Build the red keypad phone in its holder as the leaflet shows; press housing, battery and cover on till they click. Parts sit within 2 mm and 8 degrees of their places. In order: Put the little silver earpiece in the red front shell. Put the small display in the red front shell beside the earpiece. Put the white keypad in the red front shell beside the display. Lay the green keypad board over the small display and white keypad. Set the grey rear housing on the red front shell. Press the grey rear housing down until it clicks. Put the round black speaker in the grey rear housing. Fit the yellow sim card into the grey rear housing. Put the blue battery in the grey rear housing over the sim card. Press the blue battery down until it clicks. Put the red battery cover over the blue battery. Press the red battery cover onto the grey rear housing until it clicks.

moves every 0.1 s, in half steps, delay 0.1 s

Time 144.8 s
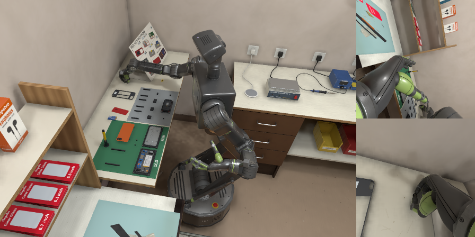C543 R412795658500600500424500565003t517533607i519558609m506543574r490540566l479539559e506755636 L531726440438473574578468554096t515512623i521394624m504394625r487393622l472396602e596771482

Rt501504498i501496498l501500497
Rm500500497r500500497
Rt500502499m500500497r500500497l501501498
Rt499501499i500497499m500500497l500500498
Rm500500497r500501498l500501498
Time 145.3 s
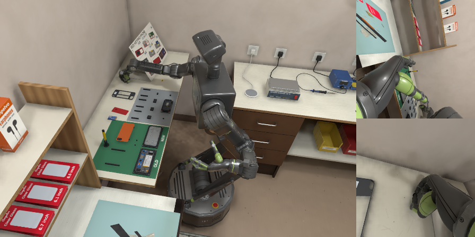C543 R412795658500600500424500565003t518533606i519558608m506544570r490540562l479540556e506755636 L531726440438473574578468554096t515512623i521394624m504394625r487393622l472396602e596771482

R498496498m500500499
R500486498
R500468498
R500448498
R504424494500496500500
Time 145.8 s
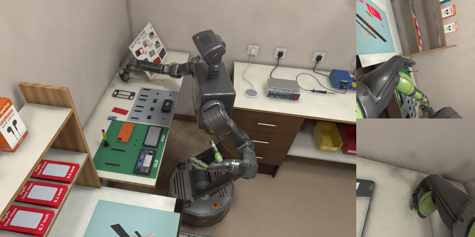C543 R412792658500600500424500565002t517533606i518558608m506544568r490541560l479541554e506754636 L531726440438473574578468554096t515512623i521394624m504394625r487393622l472396602e596771482

R510400486500488500500
R523396475500474500500
R537408459500458498500
R550428447500446498500
R558448442500440498500l500500501
